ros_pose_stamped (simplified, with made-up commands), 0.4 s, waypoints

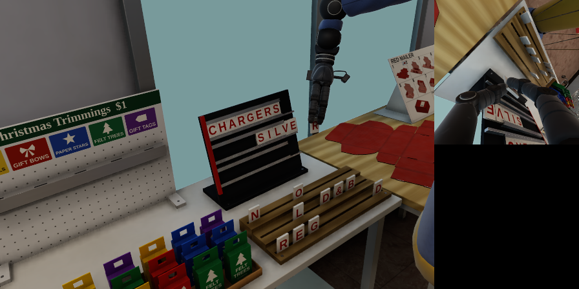R 663 -431 187, -13 42 -90, -53 74 42, 22, tips 0 -9 176, 15 9 176, -15 62 178. Camera 78 490 627, 69 -58 -43, -67 -74 -9
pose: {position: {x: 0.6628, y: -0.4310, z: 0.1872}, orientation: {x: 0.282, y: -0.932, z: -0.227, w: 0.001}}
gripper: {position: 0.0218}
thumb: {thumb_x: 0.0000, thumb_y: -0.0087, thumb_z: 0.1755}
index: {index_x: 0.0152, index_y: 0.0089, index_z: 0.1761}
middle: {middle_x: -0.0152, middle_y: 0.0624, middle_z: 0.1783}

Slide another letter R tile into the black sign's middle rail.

pose: {position: {x: 0.7205, y: -0.4807, z: 0.1774}, orientation: {x: 0.274, y: -0.930, z: -0.244, w: 0.014}}
gripper: {position: 0.0068}
thumb: {thumb_x: 0.0000, thumb_y: -0.0019, thumb_z: 0.1732}
index: {index_x: 0.0152, index_y: -0.0061, index_z: 0.1691}
middle: {middle_x: -0.0152, middle_y: 0.0621, middle_z: 0.1784}
